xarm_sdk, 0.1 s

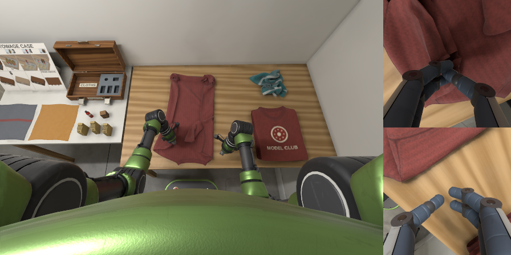R 354 -184 83, 21 0 -98, 85 -50 18, 7, tips 0 -13 146, 12 11 146, -12 11 146. L 404 122 40, 4 0 -100, -69 -72 -3, 0, tips 0 1 143, 12 0 145, -12 0 146. Base. Head 0 68. Camera 90 0 1021, 37 0 -93, 0 -100 0
right.set_servo_cartesian([353.8, -184.3, 83.2, 169.4, -6.0, 60.8])
right.set_gripper_position(47)
right.move_thumb(0.0, -13.1, 145.8)
right.move_index(11.5, 10.9, 146.2)
right.move_middle(-11.5, 11.0, 146.2)
left.set_servo_cartesian([403.8, 122.3, 40.3, -178.4, -1.5, -43.8])
left.set_gripper_position(0)
left.move_thumb(0.0, 1.1, 143.4)
left.move_index(11.5, 0.3, 145.2)
left.move_middle(-11.5, 0.5, 145.9)
base.move(0.0, 0.0, 0.0)
head.move(-0.1, 67.9)

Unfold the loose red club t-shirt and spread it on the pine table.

right.set_servo_cartesian([353.9, -184.1, 83.2, 169.4, -6.0, 60.8])
right.move_thumb(0.0, -13.6, 145.7)
right.move_index(11.5, 11.6, 146.0)
right.move_middle(-11.5, 11.1, 146.2)
left.set_servo_cartesian([406.8, 139.1, 60.8, -178.5, -2.1, -42.3])
left.move_thumb(0.0, -22.7, 127.3)
left.move_index(11.5, 20.1, 133.6)
left.move_middle(-11.5, 21.9, 133.0)
